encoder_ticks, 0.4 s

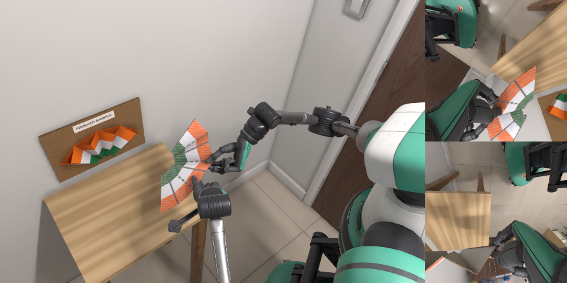R joints 62 36 -46 116 -113 79 40, 529 -13 246, 77 58 -27, -43 16 -89, 0, tips 15 40 123, 23 51 125, 6 50 125, -10 41 57, -22 41 52. L joints 55 45 -38 117 -106 73 25, 537 65 243, 74 -64 -19, 37 15 92, 0, tips 14 -41 125, 21 -54 125, 6 -52 125, -10 -43 56, -22 -42 51. Torso joints 233. Base. Camera 292 558 1002, 26 -63 -73, -90 -44 6
2756,2459,1530,3367,763,2944,2502,0,15,40,123,23,51,125,6,50,125,-10,41,57,-22,41,52,2669,2560,1617,3382,839,2877,2331,0,14,-41,125,21,-54,125,6,-52,125,-10,-43,56,-22,-42,51,233,0,0,2048

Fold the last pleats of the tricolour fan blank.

2756,2459,1531,3368,763,2943,2502,0,20,72,106,19,34,117,4,33,115,-11,42,56,-21,41,51,2668,2562,1619,3384,841,2878,2331,3,14,-38,125,18,-59,125,6,-55,125,-10,-44,56,-22,-42,50,233,0,0,2048
